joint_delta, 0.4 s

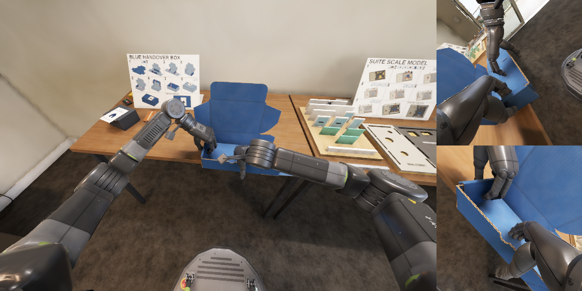R joints 67 32 -77 114 35 -83 67, 463 -58 819, -3 -1 -100, 98 19 -3, 80, tips 15 -1 124, 21 95 125, 4 93 126, -12 95 122, -28 95 107. L joints 59 24 -42 79 81 -88 -57, 519 87 843, 3 -2 -100, 8 100 -1, 9, tips 17 -33 125, 23 -58 123, 6 -56 123, -10 -43 53, -22 -42 51. Torso joints 240. Base. Head 4 43. Camera 112 6 1327, 67 5 -74, 6 -100 -1

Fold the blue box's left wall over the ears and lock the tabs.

R498496499477520509486510t500500500i500500500m501520499r500500500l500501500 L489493493478498507486491t500487496i500500500m500501500r500500503l501500500 T498 B500500500
